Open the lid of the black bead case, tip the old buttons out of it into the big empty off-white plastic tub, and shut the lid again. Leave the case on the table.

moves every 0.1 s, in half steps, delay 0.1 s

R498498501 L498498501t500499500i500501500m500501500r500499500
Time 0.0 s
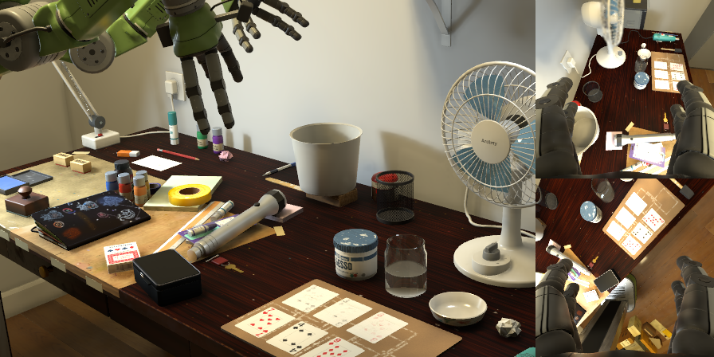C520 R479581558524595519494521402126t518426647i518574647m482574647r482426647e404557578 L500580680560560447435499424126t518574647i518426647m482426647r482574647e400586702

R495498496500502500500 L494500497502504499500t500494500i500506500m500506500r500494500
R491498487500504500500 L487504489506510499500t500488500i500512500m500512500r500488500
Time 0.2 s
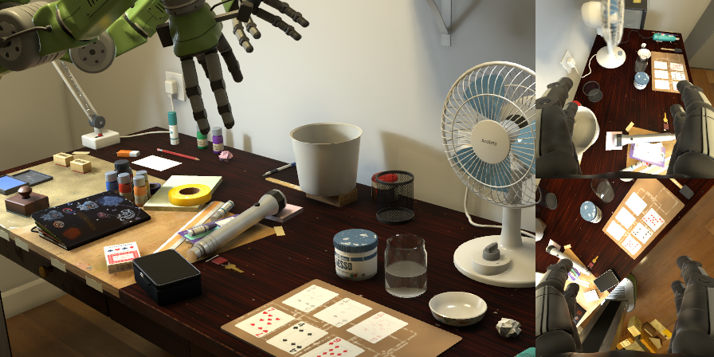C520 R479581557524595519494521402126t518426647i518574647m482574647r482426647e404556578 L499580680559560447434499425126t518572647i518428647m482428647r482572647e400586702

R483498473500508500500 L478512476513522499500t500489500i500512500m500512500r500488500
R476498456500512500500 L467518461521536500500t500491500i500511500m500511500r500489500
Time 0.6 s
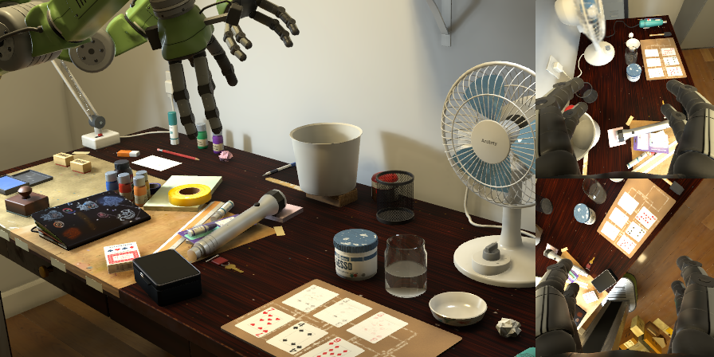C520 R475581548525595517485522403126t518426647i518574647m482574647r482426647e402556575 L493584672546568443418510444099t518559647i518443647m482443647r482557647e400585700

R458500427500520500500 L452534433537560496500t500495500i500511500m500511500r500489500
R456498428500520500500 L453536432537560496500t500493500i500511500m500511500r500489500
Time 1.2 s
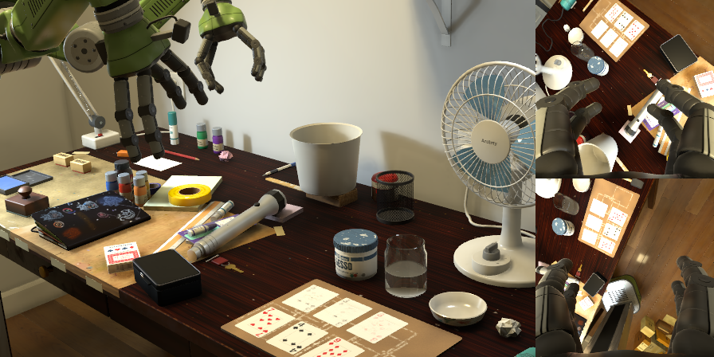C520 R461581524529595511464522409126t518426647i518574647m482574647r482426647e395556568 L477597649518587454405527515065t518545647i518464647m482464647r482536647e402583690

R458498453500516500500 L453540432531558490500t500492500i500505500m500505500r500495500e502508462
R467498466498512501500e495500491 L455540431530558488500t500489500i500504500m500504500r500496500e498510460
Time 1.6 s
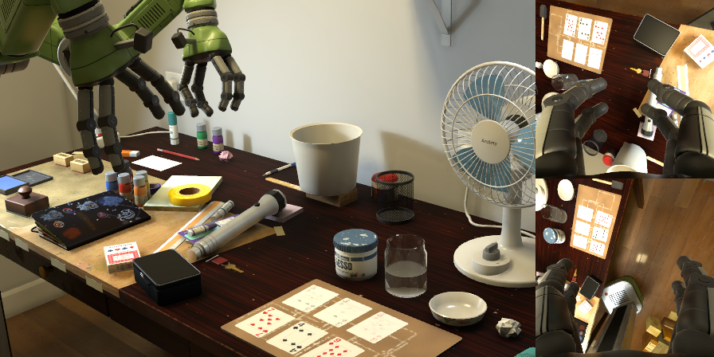C520 R454581516530595508456521413126t518426647i518574647m482574647r482426647e393556565 L467607634509595471424526560047t518534647i518471647m482471647r482529647e401585681

R496498500500502500500 L450544439528558489500t500496500i500500499m500500499r500500499e486504462
L449548437530560488500t500492499i500505499m500505499r500495499
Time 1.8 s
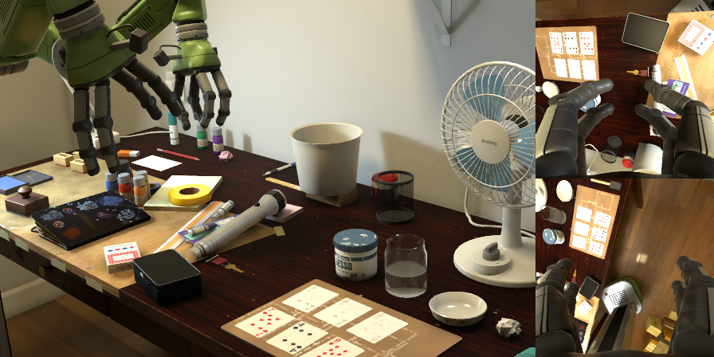C520 R454581515530595508455522413126t518426647i518574647m482574647r482426647e393557564 L462612627508598479441521578028t518527645i518483643m482483643r482517643e399585677

L448550440531562490500t500502501i500488503m500488503r500512503
L447552442533564489500
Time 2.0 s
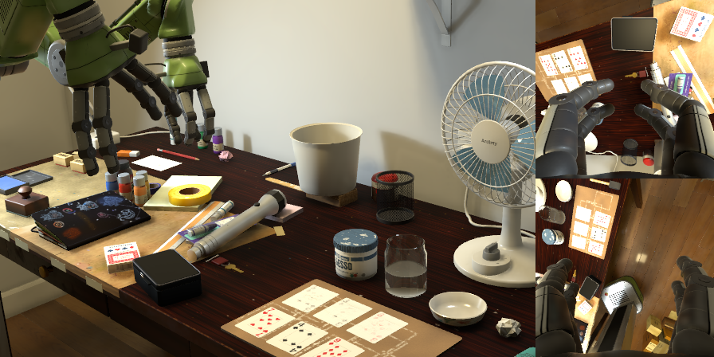C520 R454581515530595508455521413126t518426647i518574647m482574647r482426647e393557564 L457618620508599490462512592032t518527646i518478645m482478645r482522645e398587672

L448556447535562490500
L445558450536562491500t500501501
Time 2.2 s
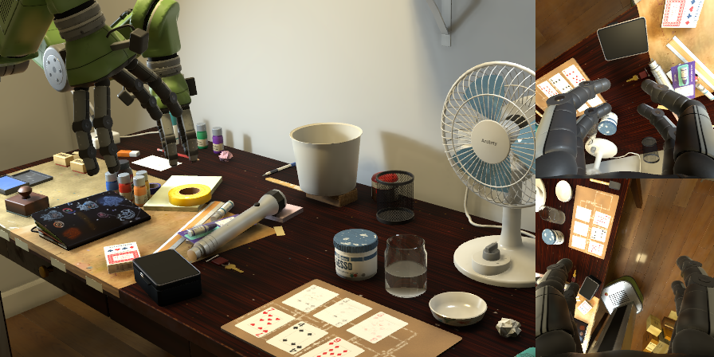C520 R454581515530595508455521413126t518426647i518574647m482574647r482426647e393557564 L451624614511599501485500599041t518529646i518472646m482472646r482528646e396589667

L447558458539560492500
L448560465542558493500
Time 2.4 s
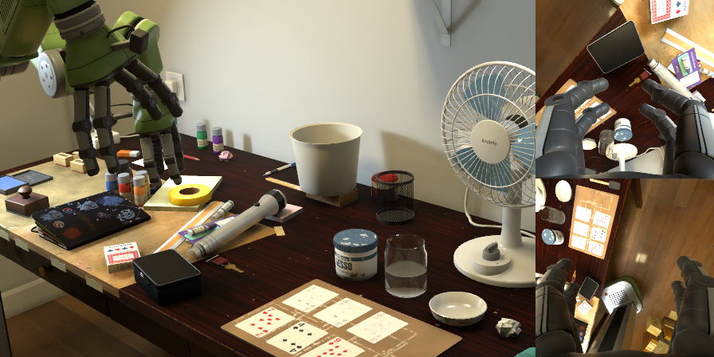C520 R454581515530595508455521413126t518426647i518574647m482574647r482426647e393557565 L446631609515598513508485599042t518529647i518471646m482471646r482529646e393590662

L449560469544556492500
L449560474545554491500
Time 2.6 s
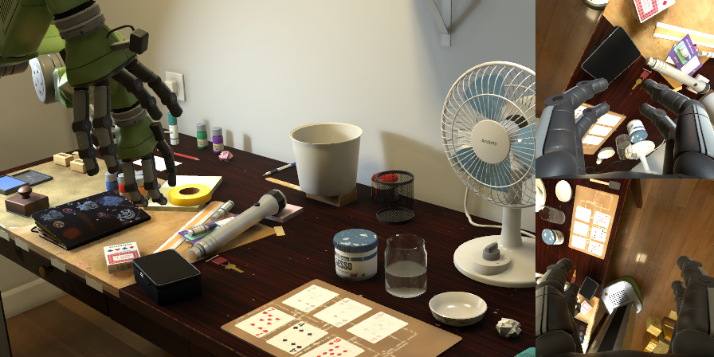C520 R454581515530595508455521413126t518426647i518574647m482574647r482426647e393557565 L441638606522594526528468590042t518529647i518471646m482471646r482529646e391592657

L448562476544554489500
L447566479542554486500
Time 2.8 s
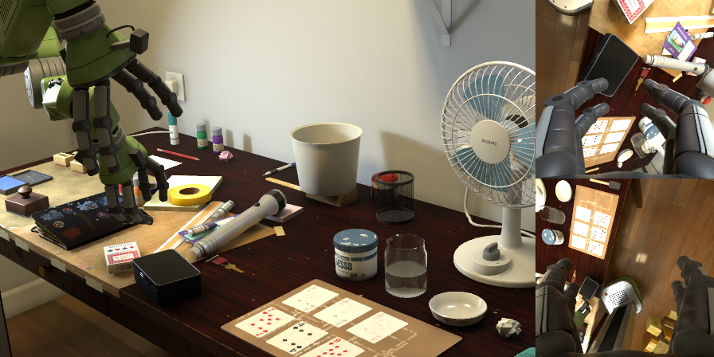C520 R454581515530595508455521413126t518426647i518574647m482574647r482426647e393557565 L435644603532587537544452575042t518529647i518471646m482471646r482529646e387593652

L452564483536550482500
L457558485527544483500
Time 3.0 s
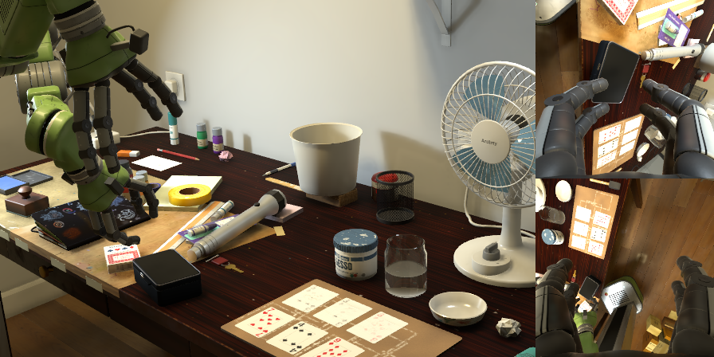C520 R454581515530595508455521413126t518426647i518574647m482574647r482426647e393557565 L431651601545579543554438557042t518529647i518471646m482471646r482529646e382594649

L466546489518534488500
L478530494510522492500
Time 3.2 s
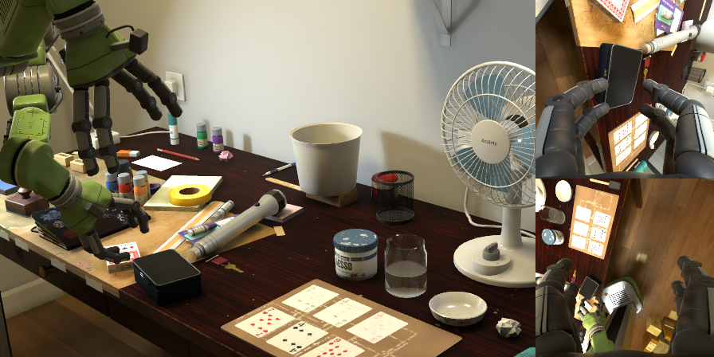C520 R454581515530595508455521413126t518426647i518574647m482574647r482426647e393557565 L427657600554572542558431544042t518529647i518471646m482471646r482529646e379595648

L490516499503512496500
L496506500499506498500
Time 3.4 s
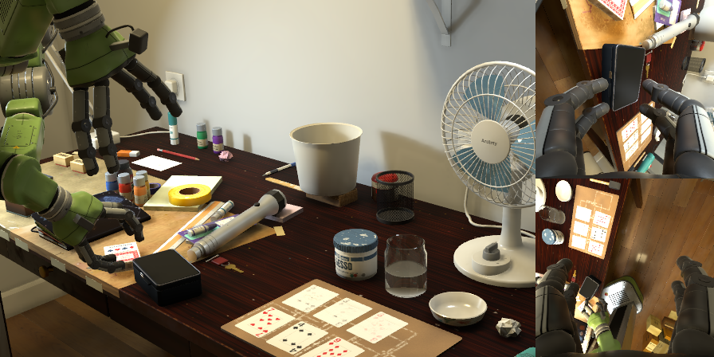C520 R454581515530595508455521413126t518426647i518574647m482574647r482426647e393557565 L426659599558571541559429540042t518529647i518471646m482471646r482529646e377596648

hold
hold
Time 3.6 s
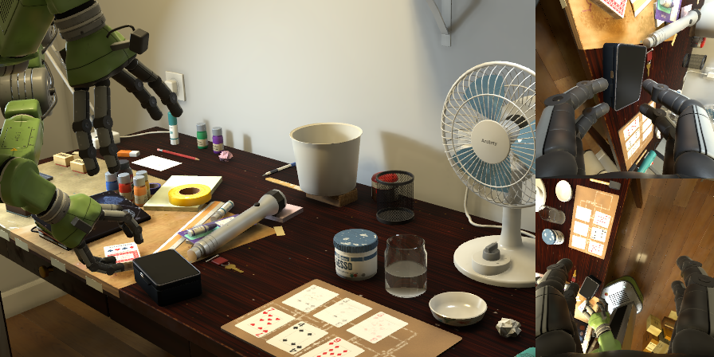C520 R454581515530595508455521413126t518426647i518574647m482574647r482426647e393557565 L426659599558571540559429539042t518529647i518471646m482471646r482529646e377596648

hold
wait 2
R494496506 L496498505
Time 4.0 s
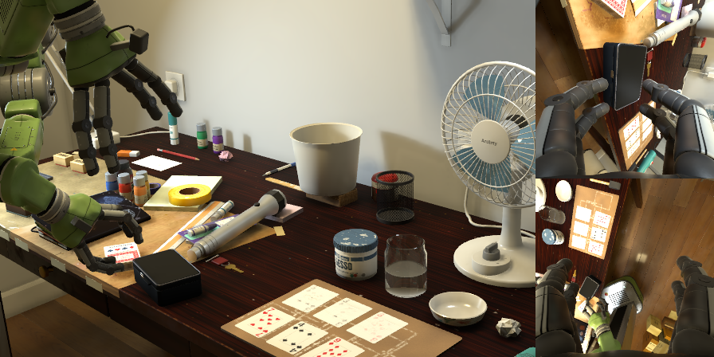C520 R454581515530595508455522413126t518426647i518574647m482574647r482426647e393557565 L426659599558571540559429540042t518529647i518471646m482471646r482529646e377596648

hold
hold
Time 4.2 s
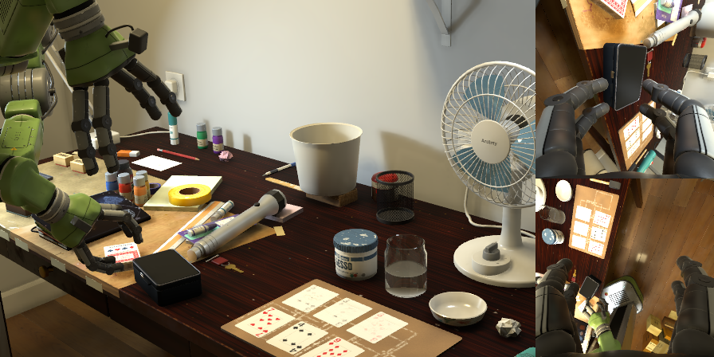C520 R453581516530595508455521413126t518426647i518574647m482574647r482426647e393557565 L426659599558571540559430540042t518529647i518471646m482471646r482529646e377596649

L499498503
hold
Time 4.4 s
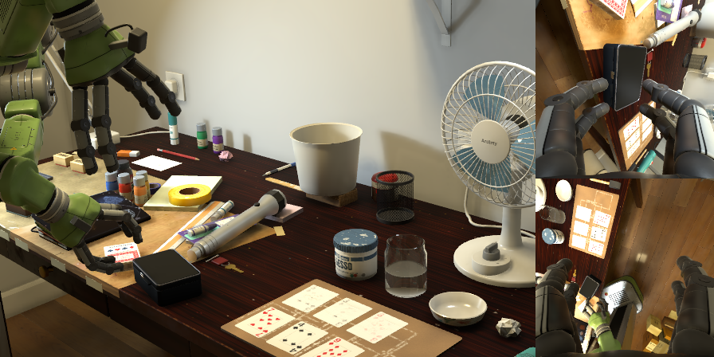C520 R453581516530595508455522413126t518426647i518574647m482574647r482426647e393557565 L426659599558571540559430540042t518529647i518471646m482471646r482529646e377596649

L499500503
L502510503
L506520506501498497500
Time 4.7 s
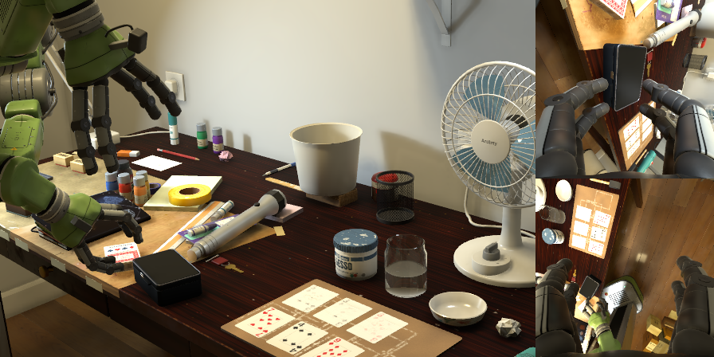C520 R453581516530595508455522413126t518426647i518574647m482574647r482426647e393557565 L426660599558571540559430540042t518529647i518471646m482471646r482529646e377596649

L512538509503498496500
L516552509503500496500e510478472
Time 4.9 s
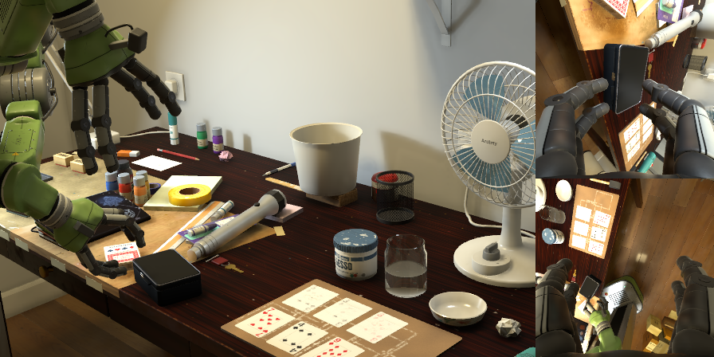C520 R453581516530595508455521413126t518426647i518574647m482574647r482426647e393557565 L428664600559570541557428540042t518529647i518471646m482471646r482529646e378595647

L520556512502500495500
L520550512502500495500
